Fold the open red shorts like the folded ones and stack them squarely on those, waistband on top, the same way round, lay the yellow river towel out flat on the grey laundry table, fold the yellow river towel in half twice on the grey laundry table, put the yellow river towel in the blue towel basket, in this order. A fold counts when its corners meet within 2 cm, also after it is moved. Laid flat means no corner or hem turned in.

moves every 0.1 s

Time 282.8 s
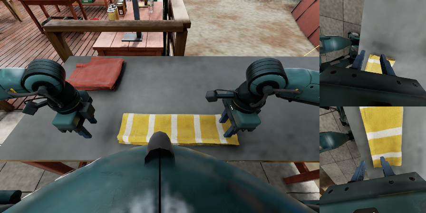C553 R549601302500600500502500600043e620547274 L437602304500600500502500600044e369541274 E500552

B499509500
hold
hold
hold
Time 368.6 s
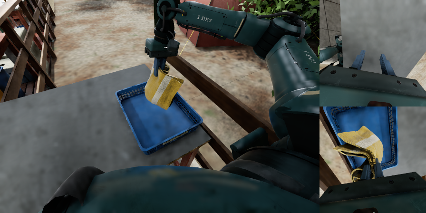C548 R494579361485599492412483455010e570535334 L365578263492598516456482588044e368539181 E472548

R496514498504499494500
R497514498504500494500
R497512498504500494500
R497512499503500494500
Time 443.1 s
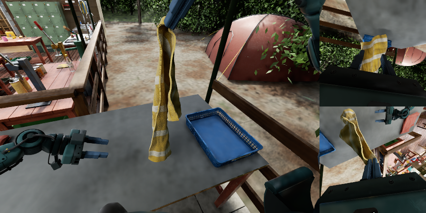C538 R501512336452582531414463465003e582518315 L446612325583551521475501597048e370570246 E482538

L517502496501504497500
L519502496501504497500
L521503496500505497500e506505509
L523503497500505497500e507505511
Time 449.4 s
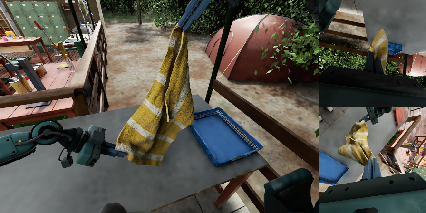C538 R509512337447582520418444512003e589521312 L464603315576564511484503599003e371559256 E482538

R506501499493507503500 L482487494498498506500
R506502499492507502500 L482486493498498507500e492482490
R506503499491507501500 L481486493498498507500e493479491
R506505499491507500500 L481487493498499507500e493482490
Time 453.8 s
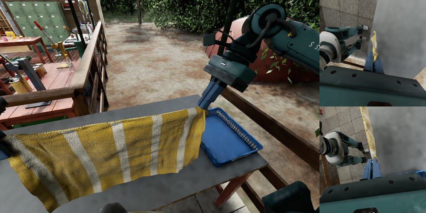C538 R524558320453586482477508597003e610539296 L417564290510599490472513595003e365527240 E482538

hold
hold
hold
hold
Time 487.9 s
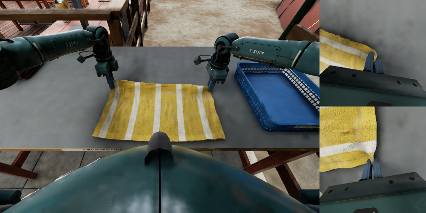C552 R554613362500600499502501600006e594541301 L440610364499598482502518598003e404542308 E500552

R500489498502500500500 L500489498503500500500
R500488498503500500500 L500488497503500500500
R500488497503500500500 L500487496504500500500
R500487496503500500500 L499487495504500500500
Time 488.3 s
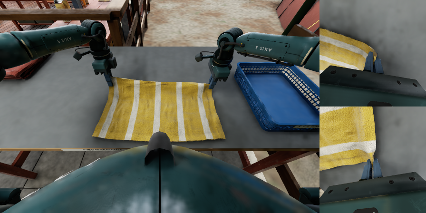C552 R554607361500600503502497600006e596539299 L440605362499599488502512599003e400539306 E500552

R499486495503500500500 L499487494504500500500
R499485493503500500500 L499486493504500500500
R499485491503500500500 L499486491504500500500
R500485490503500500500 L499487490504500500500
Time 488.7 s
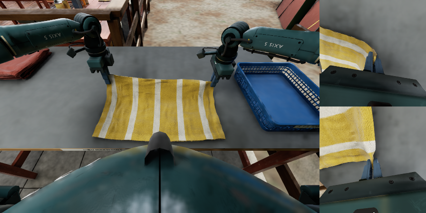C552 R554602358501600507502493600006e600536296 L439600360500600493502507600003e395536303 E500552

R500486489503500500500 L499487489504500500500
R500486488503500500500 L499487487505500500500
R500487487503500500500 L499487486505500500500
R499487485504500500490 L499488485505500499500
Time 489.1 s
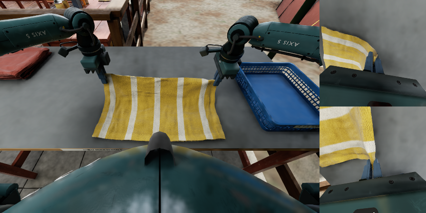C552 R554595353501599512501488599006e605533292 L439593354500600501502499600003e389533299 E500552

R499488484504500500500 L499489484505500500500
R499490482504500500500 L498491482505500500500
R500491482504500500500 L498492481505500500500
R500493481504500500500 L498494480505500500500
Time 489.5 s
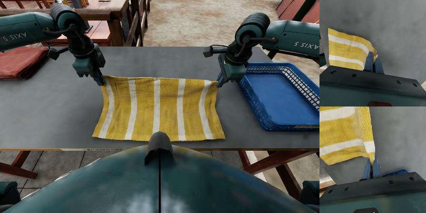C552 R553591346501598518502482598005e610532286 L438590348500600507502493600003e382532292 E500552

R499494480504500500500 L499496479506500500500
R499497480504500500500e510496487 L498498479506500500500
R499499480504500500500 L498500479505500500500
R499501480504500500500 L498503480505500500500
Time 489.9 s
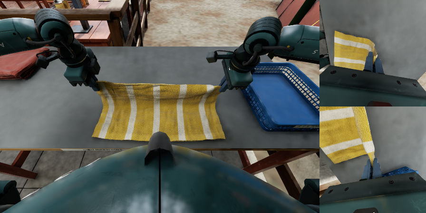C552 R553589336501597524502476597005e614530281 L437588338500599516502483599003e376532286 E500552

R500502480504500500500 L499504480506500500500e490500485
R500504481504500500500 L499506480505500500500e491500486
R500506482504500500500 L499506481505500500500
R499508483504500500500 L498509483505500500500
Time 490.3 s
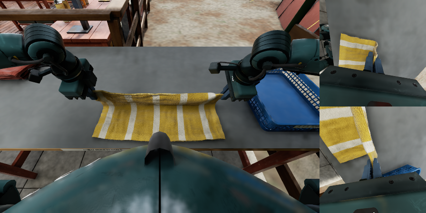C552 R553591328501595530502470595005e617532276 L437591329500597524502476597003e371533279 E500552

R499510484504500500500 L498511484505500500500
R500511486504500500500 L499512485505500500500
R500512487504500500500 L499513487505500500500
R500513488504500500500 L499513489505500500500
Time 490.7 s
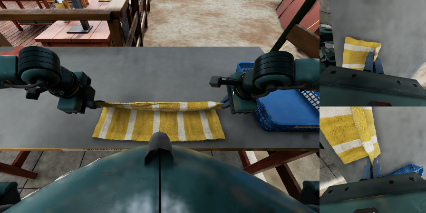C552 R552595322501593535502465593004e620534272 L436595323501595532502468595003e368535274 E500552

R500513489504500500500 L499514489505500500500
R500513491503500500500 L499514491505500500500
R500513493503500500500 L499514492504500500500
R500513495503500500500 L499513495504500500500
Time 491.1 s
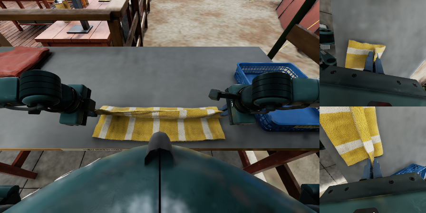C552 R552601318501592540502460592004e621538270 L436601319501593538502462593003e366539271 E500552

R500513496503500500500 L500513496504499500500
R500512496503500500500 L500512497504499500500
R500511497503500500500 L500511497503500500500
R500510497503499500500 L499510497503500500500
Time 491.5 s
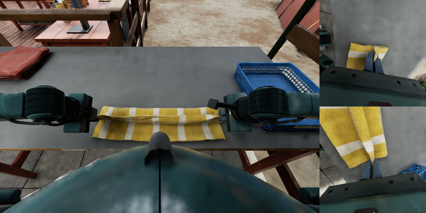C552 R552606316501590544502456590004e621540270 L436606318501590543501457590003e366541270 E500552

R500510498 L500510498503500500500
R500509499502500499500 L500509499
R500508500 L500508499502500500500
R500507499502500500500 L500507500502500500500
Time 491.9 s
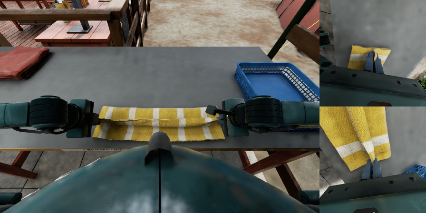C552 R552610316501589546501454589004e621542270 L436610317501589546501454589003e366543270 E500552

R501506500 L500506500502500500500
hold
R500501500 L500501500
hold
hold
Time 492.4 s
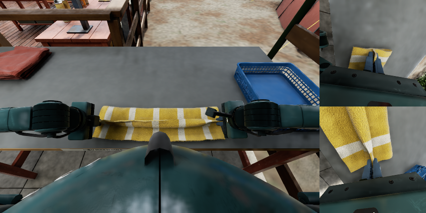C552 R552612316501588547501453588004e621543270 L436612317501588547501453588003e366544270 E500552

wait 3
R500500499 L500500499
R501500498499500500500 L499500499499500500500
R501501497498500500500 L499500498498500500500
R500500496497500500500 L499500498498500500500
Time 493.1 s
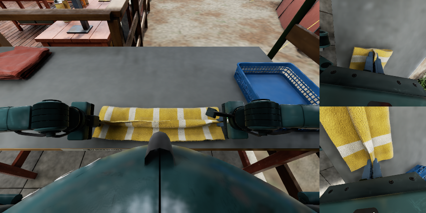C552 R552612315501589545501455589004e621543269 L436612316501589545501455589003e366544270 E500552

R500500496497500500500 L499501497498500500500
R500500495497500500500 L498501497497500500500
R501501495497501500500e500496501 L499500497497500500500
R501501495496501500500 L499500497497500500500
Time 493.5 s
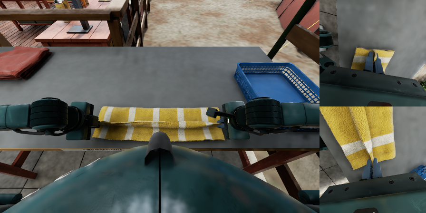C552 R552612313501591541502459591004e621542269 L435612315501591541501459591003e366543269 E500552

R501501495496500500500 L499500497497500500500e500495501
R501501496497500500500 L498501497497500500500
R501501497498500500500 L499501498
R501501498498500500500 L499501498498500500500
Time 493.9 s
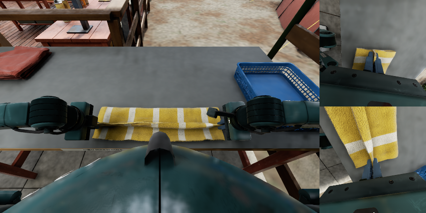C552 R552612311501593537502463593005e621541269 L435613314501592538502462592003e366542269 E500552

hold
hold
R500500500
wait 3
R501499500499500500540 L500499499499500500540
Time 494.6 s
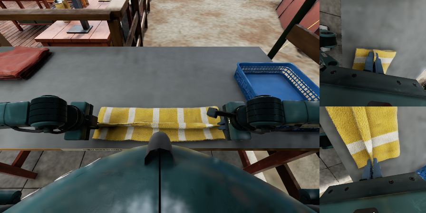C552 R552612311500593536502464593005e621541269 L435613313501593537502463593003e366542269 E500552

R501499499 L500499499499500500540
R500499499499500500500 L501499499499500500537
R500499499498500500500 L501499499498500500500
R500498500498500500500 L501498499498501500500
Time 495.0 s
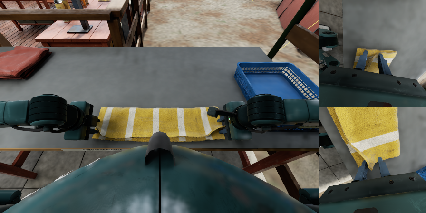C552 R552611310500594534502466594035e621541269 L435612313501593535501465593035e366542270 E500552

R500498500498500500500 L501498499498501500500
R500498499 L500499499498500500500
R500499499499500500500 L500499499
L500500499499500500500
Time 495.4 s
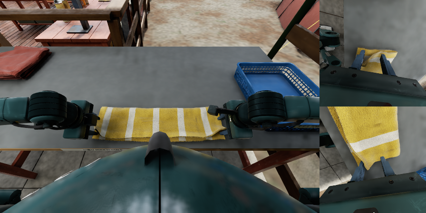C552 R552611310500595533502467595045e621540269 L435611313501594533502467594045e366541270 E500552

hold
hold
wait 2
R500500498499500500500 L500500498499500500500
R500500496498500500500 L500500496498500500500
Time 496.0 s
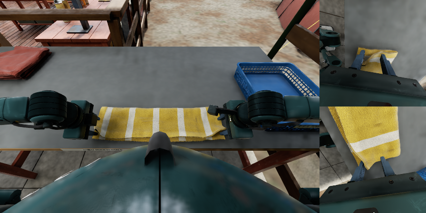C552 R552611310500595532502468595045e621540269 L435612312501595532502468595045e366541270 E500552

R500500496497500500500 L500500496497500500500
R500501495497500500500 L500501496497500500500
R500501495496500500500 L501501495496500500500
R500501494496500500500 L501501493496500500500
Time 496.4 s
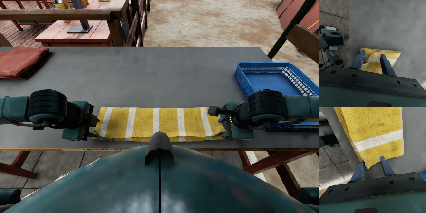C552 R552611308500596527502473596045e621540269 L435612310501596528502472596045e366541270 E500552

R500501494496500500500 L500501493496500500500
R500501493496500500500 L500501493496500501500
R500501492495500500500 L500501493495500501500
R500501492495500500500 L500501493495500500500
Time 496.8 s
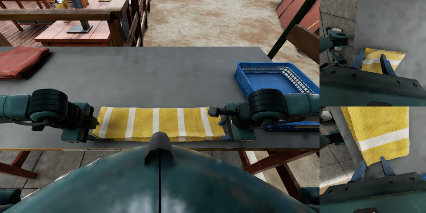C552 R552611305500598521502479598045e621540269 L435612307500598521502479598045e366541271 E500552

R499501492495500500500 L500501492495499500500
R499501491495500500500 L500501492495499500500
R500501491495500500500 L500501492495500500500
R500501490495500500500 L500502491495500500500
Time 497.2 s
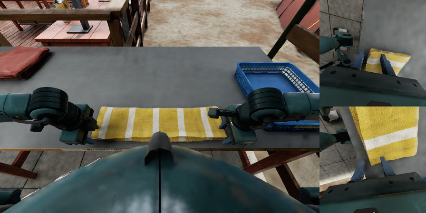C552 R552612301500599514502486599045e621540269 L435613304500599514502486599045e366541271 E500552

R500501489494500500500 L500502490495500500500
R500502489494500500500 L500502490494500500500
R500502489494500500500 L500502490494500500500
R500502489494500500500 L500502491495500500500
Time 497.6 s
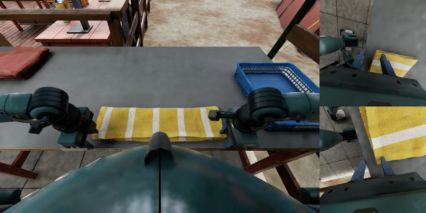C552 R552612297500600507502493600045e621540269 L435613300500600507501493600045e367541271 E500552

R500502490494500500500 L500502491495500500500
R500502490494500500500 L500502491495500500500
R500501492495500500500 L500501492495500500500
R500500494495500500500 L500501493495500500500
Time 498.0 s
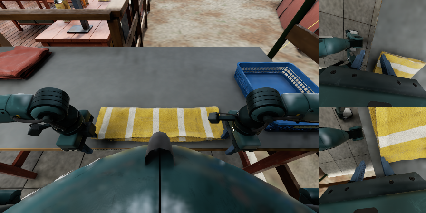C552 R552613293500600498502502600045e621541270 L435614296500600500501500600045e367541271 E500552

R500500495496500500500 L500500494496500500500
R500499496497500500500 L500498495496500500500
R500495497497500500500 L499495496497500500500
R500492498e500494502 L499492496498500500500
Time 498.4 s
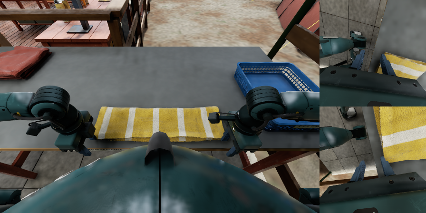C552 R552612291500600492502508600045e621540270 L435613294499600493501507600045e367541272 E500552

R500490498499500500500 L499490496498500500500
R500488498499500500500 L500488497
R500487500 L500488498499500500500
R500488500499500500500 L499489498498500500500
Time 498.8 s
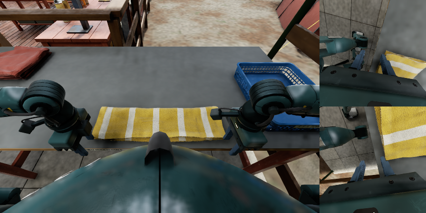C552 R552607290500600491502509600045e621538270 L434609292499600491501509600045e366540270 E500552

R500489500 L499489499
R500491500499500500500 L500490499
R500495499 L500495499
R500498500
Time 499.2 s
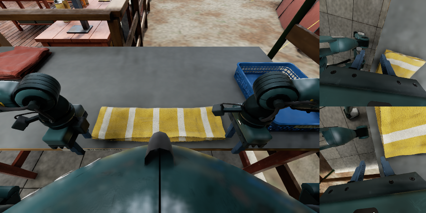C552 R552604290500599489502511599045e621537269 L434605292500599490501510599045e366539270 E500552

hold
L500500500
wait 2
R502498501 L498499503500504500510
R505496501 L496499506500508499500
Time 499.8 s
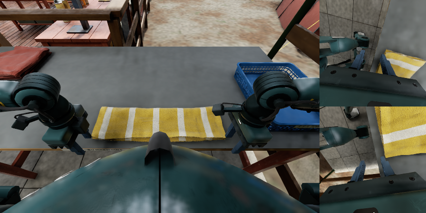C552 R552603290500599489502511599045e621537269 L434605292499599490503510599046e366539270 E500552

R507494501501500500500 L495499508501510499500
R507493501 L494499509501511499500e499496497
R508492502501500500500 L493499510501512499500
R509491502 L493499511502513499500
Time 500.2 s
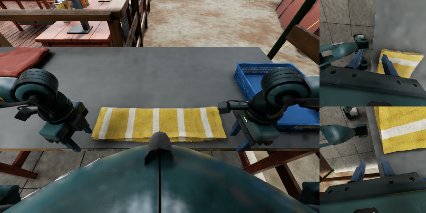C552 R555601290500600491502509600045e623536265 L432605296500600491520509598055e365538269 E500552

R509491501501500500500 L492500511502515498500
R510490501 L492499512502516498500
R511489502501500500500 L491499513501517498500
R511489503 L491498513502517499500
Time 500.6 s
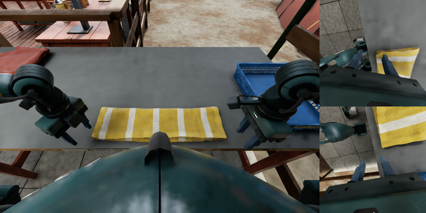C552 R560597291500600492502508600045e625536259 L428605301500600493542506591055e365538267 E500552

R511489503501500500500 L490498514502518499500
R512488502502500499500 L490498514502519498500
R513488502 L490498515502519498500
R513488502501500500500 L490499515502519498500
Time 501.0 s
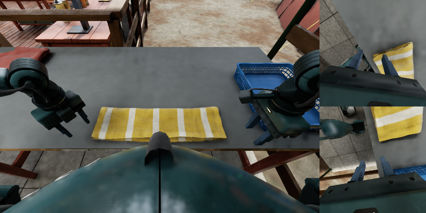C552 R565592292500600494502506600045e627536253 L424604307501600496565502576055e364538265 E500552

R512488503 L490499515502519498500
R512488502501500500500 L490498514502519498500
R512488502 L490498514502519498500
R512488502501500500500 L490498515502519498500
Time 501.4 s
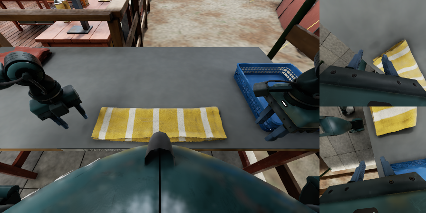C552 R570587293500600496501504600045e628536248 L420603313504600497583499555055e364538264 E500552

R512488503502500500500 L490499515502519498500
R512489503 L491499514502518499500
R511489502 L492498513502517499500
R510490501501500500500 L492498512502516498500
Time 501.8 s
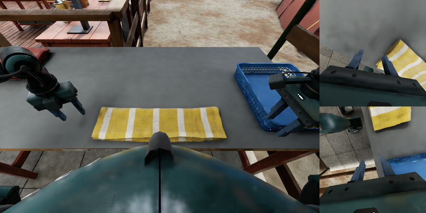C552 R574582294500600498502502600045e628537244 L416603319505600498594496534055e364539265 E500552

R509490502e501502495 L492499511502515498500e500496501
R509491502 L492499511502514499500
R508493502501500500500 L493499511502513499500
R508493501 L494499509501512499500
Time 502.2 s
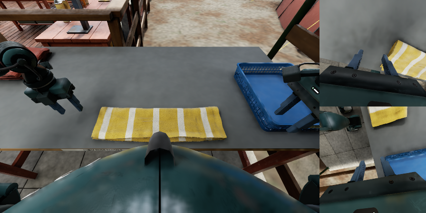C552 R578578294500600499501501600045e629537241 L413602324507600499599493513055e364537265 E500552

R507493501 L495499508501510499500
R506494501 L496499507501509499500
R503497501 L497500504
hold
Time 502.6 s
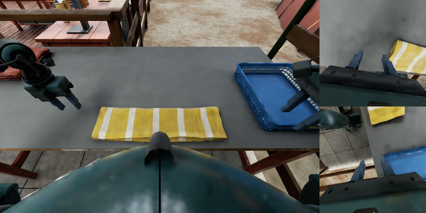C552 R581575295500600500501500600045e629537240 L411602327509600499600491498055e364537266 E500552

hold
hold
B499498500
B497493500
B495485500
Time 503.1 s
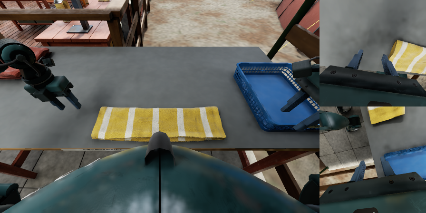C553 R581575295500600500501500600045e629537239 L411602327509600499600491498055e365537265 E500552

B493478500
B490472500
B489468500
B488467500
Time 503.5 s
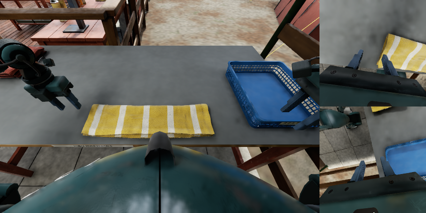C552 R581575295500600500501500600045e629537240 L411602327509600499600491498055e364537266 E500552

B489469500
B490472500
B492478500
B495485500
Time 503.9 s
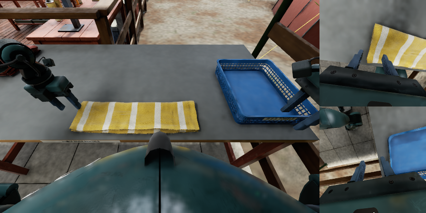C552 R581576295500600500501500600045e628537240 L411602327509600499600491498055e364537266 E500552

B498493500
hold
hold
hold
